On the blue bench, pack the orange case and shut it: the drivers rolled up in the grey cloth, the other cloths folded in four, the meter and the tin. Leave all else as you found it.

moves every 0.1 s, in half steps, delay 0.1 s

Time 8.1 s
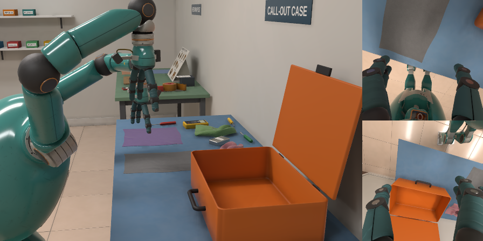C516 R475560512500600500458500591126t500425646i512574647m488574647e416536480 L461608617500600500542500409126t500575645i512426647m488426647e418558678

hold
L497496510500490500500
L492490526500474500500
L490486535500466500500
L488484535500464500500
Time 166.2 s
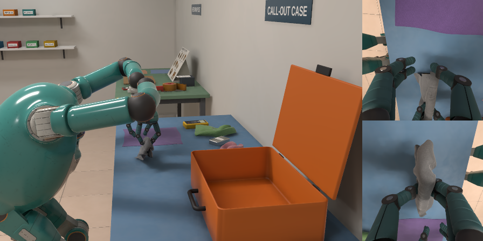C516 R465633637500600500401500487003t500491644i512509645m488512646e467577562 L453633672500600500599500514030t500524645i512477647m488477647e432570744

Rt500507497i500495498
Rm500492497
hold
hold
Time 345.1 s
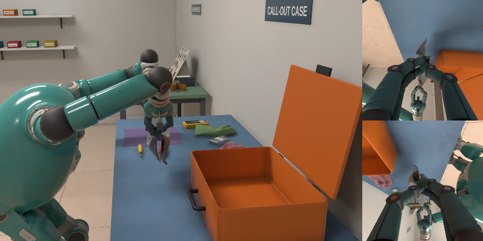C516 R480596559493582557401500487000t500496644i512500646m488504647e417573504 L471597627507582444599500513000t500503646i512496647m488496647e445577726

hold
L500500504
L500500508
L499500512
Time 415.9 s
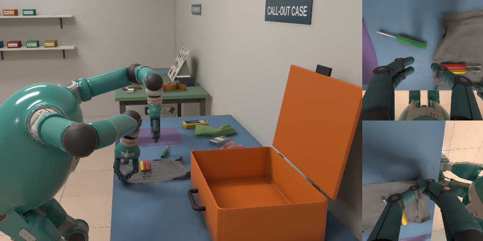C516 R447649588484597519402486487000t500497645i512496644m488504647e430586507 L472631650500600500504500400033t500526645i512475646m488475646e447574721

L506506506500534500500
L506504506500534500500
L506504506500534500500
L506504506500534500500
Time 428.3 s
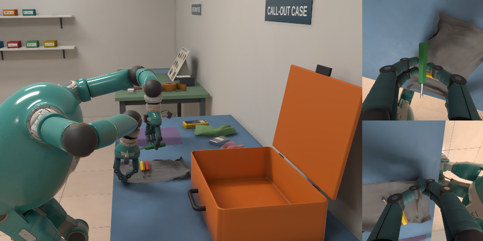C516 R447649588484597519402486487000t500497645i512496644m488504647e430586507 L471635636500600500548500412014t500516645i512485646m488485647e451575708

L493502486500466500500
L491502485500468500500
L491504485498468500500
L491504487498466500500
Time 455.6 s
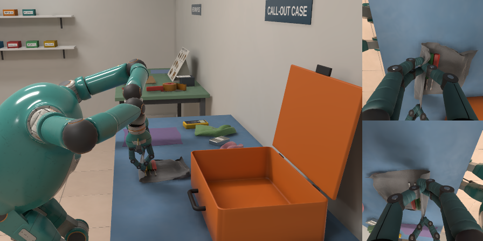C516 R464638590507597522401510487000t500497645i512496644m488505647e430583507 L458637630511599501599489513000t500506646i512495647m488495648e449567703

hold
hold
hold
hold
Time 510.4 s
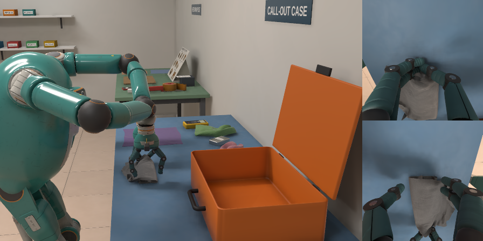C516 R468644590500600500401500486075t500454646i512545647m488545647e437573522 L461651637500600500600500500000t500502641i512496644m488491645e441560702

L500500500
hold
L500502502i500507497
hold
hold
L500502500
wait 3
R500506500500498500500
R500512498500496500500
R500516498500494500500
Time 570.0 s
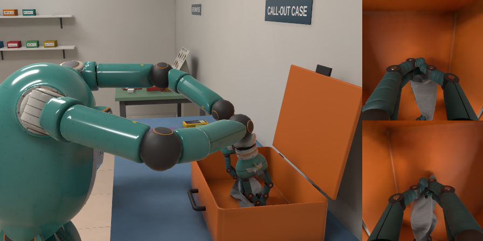C516 R555635513530595504407530479000t500497646i512501647m488509647e487574455 L549635560530595504595470498000t500502642i512497645m488491646e482559610

R490512497498500506500 L488514497500500506500
R488512499500500506500 L488512497498500506500
R486510499500500506500 L486510497498500508500
R482510497500500508500 L484510499500500508500
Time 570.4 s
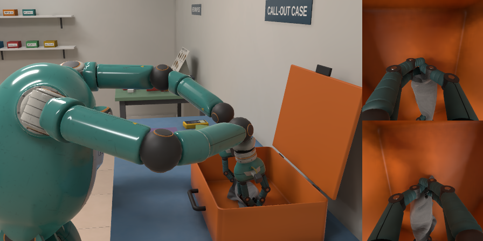C516 R553638512525597503406526478000t500497646i512501647m488509647e487575456 L546639559525597503597475499000t500502642i512497645m488491646e482561610

R480510497499500510500 L482508497500500508500
R482510497497500510500 L480508497499500510500
R482508497497500510500 L480510497499500510500
R482508497499500510500 L482510499497500510500
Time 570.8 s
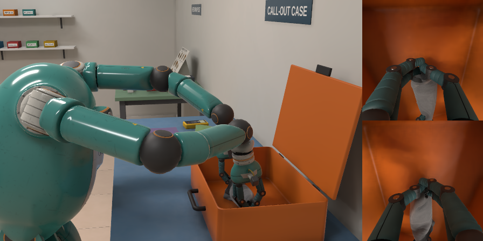C516 R549640512519598502404519478000t500497646i512501647m488509647e486576456 L542640559519598503598481499000t500502642i512497645m488491646e482562610

R482510497500500508500 L482510499497500510500
R482510499500500508500 L482508499500500508500
R482506499500500508500 L482506497500500508500
R486504497500500508500 L486504497500500508500
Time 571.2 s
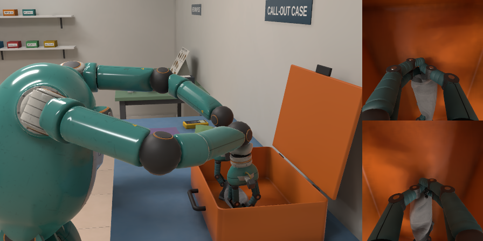C516 R544643511512599502403512478000t500497646i512501647m488509647e486577455 L538643558512599502599488499000t500502642i512497645m488491646e482563610

R488504497500500508500 L486504497500500508500
R486504499498500508500 L486504497500500506500
R486502499498500506500 L488504499498500506500
R486502499500500506500 L488504499498500506500
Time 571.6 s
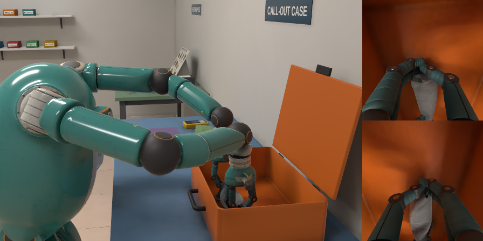C516 R541643511507600501403507478000t500497646i512501647m488509647e486577456 L535644558507600501600493499000t500502642i512497645m488491646e482564610

R486504497500500508500 L486504499500500508500
R488504497500500506500 L486504497500500508500
R494502500500500504500 L492502500
R498500500
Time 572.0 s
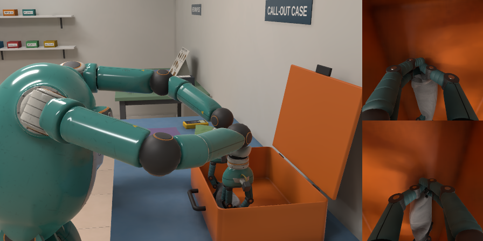C516 R538644510502600500403502478000t500497646i512501647m488509647e486577456 L532645557502600500600498499000t500502642i512497645m488491646e482565610

hold
hold
hold
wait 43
R496502500500500502500 L496502500500500502500
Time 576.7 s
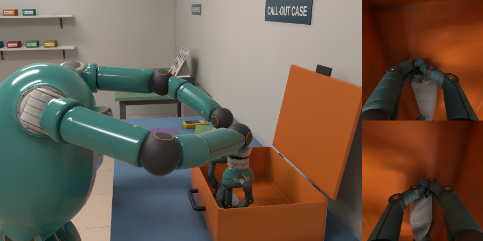C516 R538644510502600500403502478000t500497646i512501647m488509647e486577456 L532644557502600500600498499000t500502642i512497645m488491646e482565610

R492504498500500504500 L494504498500500504500
R492508498500502506500 L492506498500500506500
R492508498498502506500 L492506498500500508500
R492506500498500506500 L490506499500500508500
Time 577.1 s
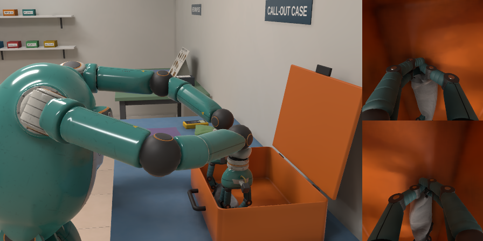C516 R537645510498600500402498479000t500497646i512501647m488509647e486578456 L531645557498600500600502499000t500502642i512497645m488491646e482566610

R492504500500500506500 L490506499500500506500
R490506499500500508500 L490508497500500506500
R490508499500500508500 L492508498500500506500
R494506500 L494506500500500504500
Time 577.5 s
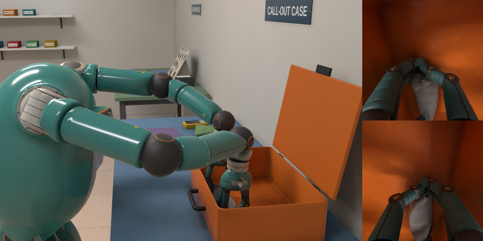C516 R535647510493600499403493479000t500497646i512501647m488509647e486578457 L528647557493600499600507499000t500502642i512497645m488491646e482568608

R498502498500500502500
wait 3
Rt500517490i500488493m500486493 L500500500t500491494i500507496m500513494
Rt500503495i500501497m500496496 Lt500502499i500498499m500503497
Rt500487499i500515500m500507499 Lt500515503i500487502m500492500
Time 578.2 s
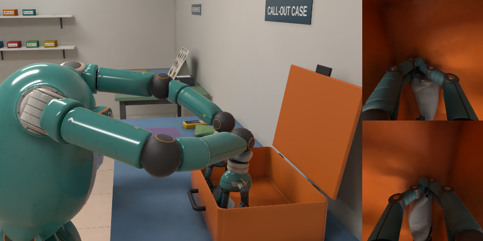C516 R534647509492600499403491479000t500497646i512501647m488509647e487579457 L528647557492600499600508499000t500502642i512497645m488491646e482568608

Rt500481500i500517500m500511500 Lt500519503i500484502m500488500
Rt500480501i500517501m500513501 Lt500518503i500486502m500487501
Rt500490501m500508501 Lt500509501m500493501
Rm500503500
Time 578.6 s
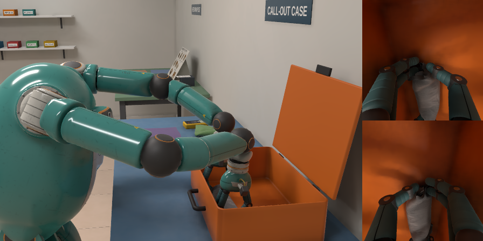C516 R534647509492600499403492479019t500481645i512516646m488518647e487579457 L528647557492600499600508499019t500519645i512483646m488482646e482568608

hold
hold
hold
hold
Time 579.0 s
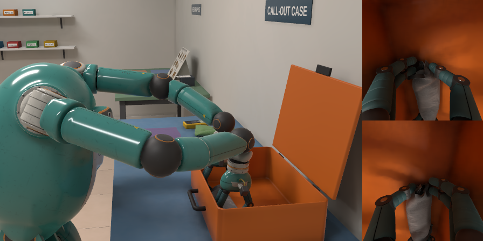C516 R534647509492600499403492479026t500478646i512521646m488521647e487579457 L528647557492600499600508499025t500522645i512480646m488479647e482568608

hold
hold
hold
R500500496 L500498502
R500498494 L500498506498500502500
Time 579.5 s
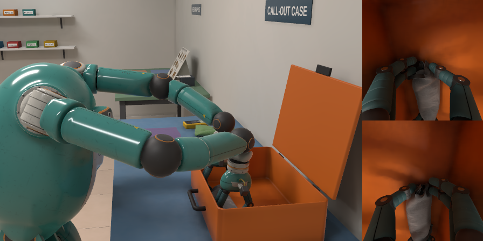C516 R534647509492600499403492479026t500478646i512521646m488521647e487579457 L528647557492600499600508499025t500522645i512480646m488479647e482568608

R500498492 L500498508
R502498492 L500498508
R503498490 L500498506
R501496490 L500498506
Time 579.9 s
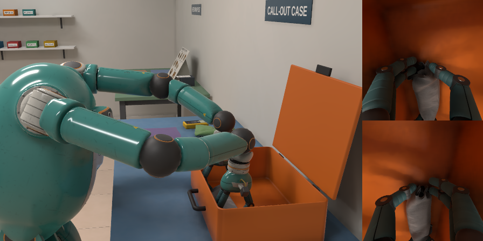C516 R534647508492600499403492479026t500478646i512521646m488521647e486578456 L528647558491600499600509499025t500522645i512480646m488479647e482568610

R500498492 L500498506
R502498492 L500496508500498500500
R502492492 L500492506
R502486494 L500486504500498500500
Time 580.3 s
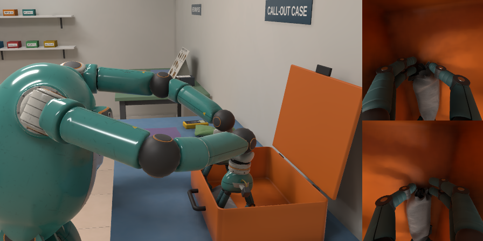C516 R535646506492600499403492479026t500478646i512521646m488521647e486578455 L528646560491600498600509500025t500522645i512480646m488479647e482568611

R502486496 L500484502500498500500
R502486496500502500500 L502484504500496500500
R502486496 L502486504
R502482496 L502482504500496500500
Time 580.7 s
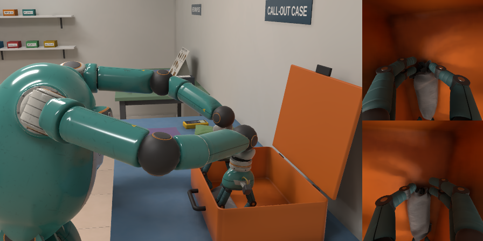C516 R535643505491600499403491479026t500478646i512521646m488521647e486576454 L528643560491600498600509502025t500522645i512480646m488479647e482566613

R504466498500502496500 L502466504502496498500
R506448498500504494500 L506446502502494494500
R504440498500504494500 L506438502500494492500
R506440500500502492500 L506440502500494492500
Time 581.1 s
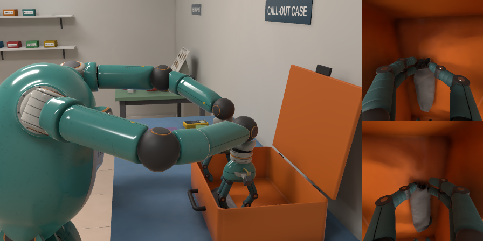C516 R536636504494600499402494481026t500478646i512521646m488521647e485573453 L529636561494600499600506505025t500522645i512480646m488479647e482561615

R506440500500502492500 L508442504502494494500
R506444500500504494500 L506444502502494494500
R504466498500502496500 L504466502
hold
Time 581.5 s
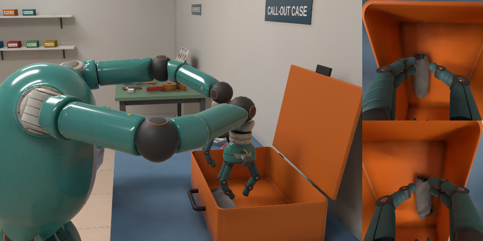C516 R538623504500600500401500483026t500478646i512521646m488521647e485567451 L530623562499600500600501510025t500522645i512480646m488479647e481552617

L500500500
hold
hold
hold
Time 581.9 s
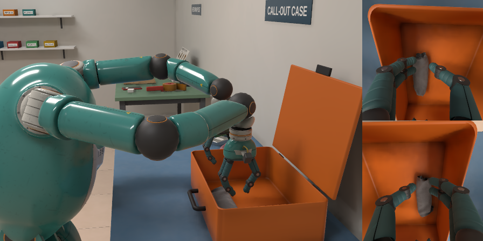C516 R538622504500600500401500483026t500478646i512521646m488521647e485566451 L530621562499600500599501510025t500522645i512480646m488479647e481552618

R500480506500508500500t500492500i500508500m500509500 L502482506500484500500t500508500i500491500m500491500
R499460510500514500500t500483500i500517500m500517500 L503462514500468500500t500517500i500483500m500483500
R499452512500516500500t500476500i500524500m500524500 L503452518500462498500t500524500i500476500m500476500e493464514
R497458512500516502500t500475500i500526500m500526500 L501460518500462498500t500525500i500474500m500475500e493466514
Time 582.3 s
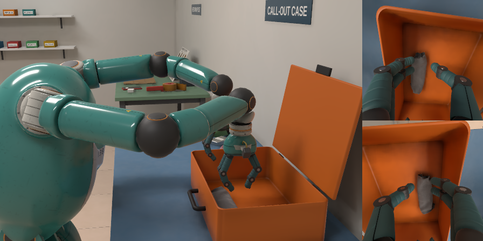C516 R538617505500600500401500488039t500471646i512527647m488527647e485564451 L531617564500600500598500522039t500529646i512473647m488472647e481549619

R493470520502518500500 L501472520498464498500
R490486529502522498500 L499488524498466500500
R488492533500522498500 L498494528500466498500
R488492533500522498500 L498494526500466498500
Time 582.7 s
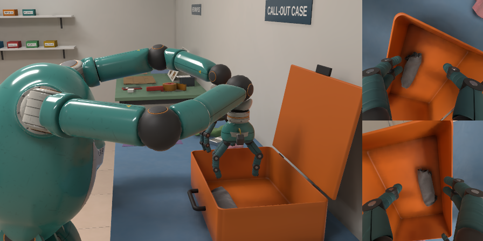C516 R536611509501600501400501503088t500447646i512552647m488552647e487562453 L531611568501600499588499548087t500553646i512448647m488449647e479544623

R486490531502524496500 L498494526498466498500
R486492531502524496500 L499494524498466498500m500499500
R488492531502522498500 L498494526498466498500
R488492533500522498500 L498494526498466498500
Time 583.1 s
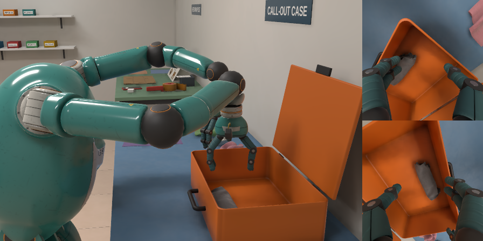C516 R534609517503600501402503521090t500446646i512553647m488553647e488561456 L530610574503600499572498569089t500554646i512447647m488448647e478542629

R488492533500522498500 L498496526500466498500
R486492531502522498500 L498494526500466496500
R486492531502522498500e505490514 L497494524498468496500
R488490533502522496500 L497494524498466498500
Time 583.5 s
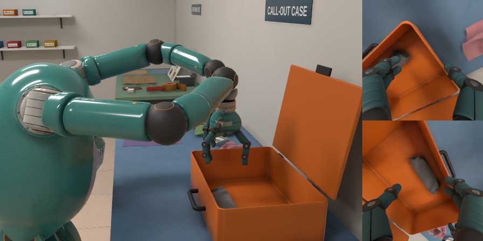C516 R531607524505600501407504537090t500446646i512553647m488553647e490561460 L530609580506600500552497586089t500554646i512447647m488447647e476540634

R488492533502522496500 L496494526500466498500
R488494531500522498500 L498496526500466498500
R488490531500522498500 L499494524498466498500
R488492531502522498500 L499494524498468498500
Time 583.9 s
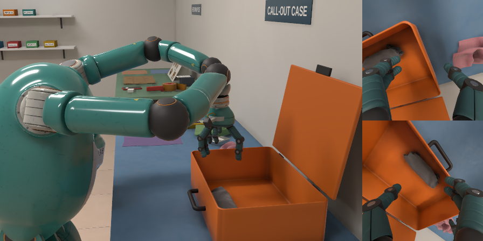C516 R528605531507600501415506552090t500446646i512553647m488553647e491559464 L529607585508600501528497596089t500554646i512447647m488447647e473537638

R491496517502514498500 L499496514500482498500
L500500504500494500500
hold
R502500500
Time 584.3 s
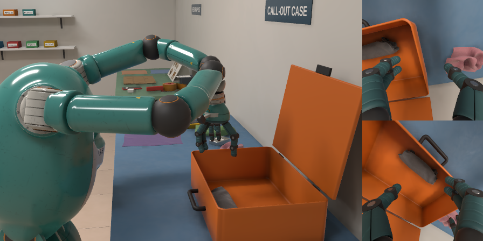C516 R526604535509600501421506561090t500446646i512553647m488553647e492559466 L529606588509600501513498599089t500554646i512447647m488447647e472536640

hold
hold
B500503500
B500507500
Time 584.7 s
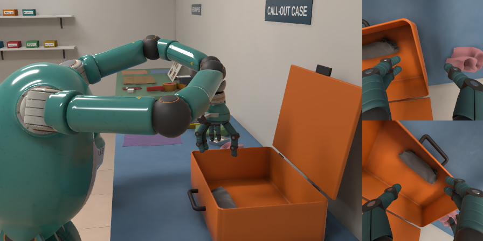C516 R526604535509600502421506561090t500446646i512553647m488553647e492559466 L529607588509600501513498599089t500554646i512447647m488447647e472536640

B500512500
B500517500
B501522501
B501526501
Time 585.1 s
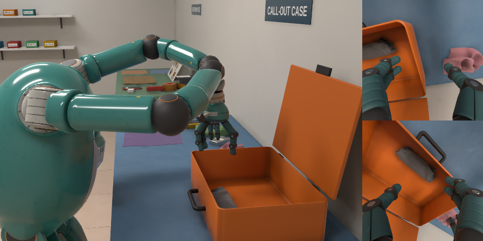C516 R526604540509600502421506561090t500446646i512553647m488553647e492559471 L529607593509600501513497599089t500554646i512447647m488447647e472536645

R500500502 B501529500
B500531500
B500533501
B501535501
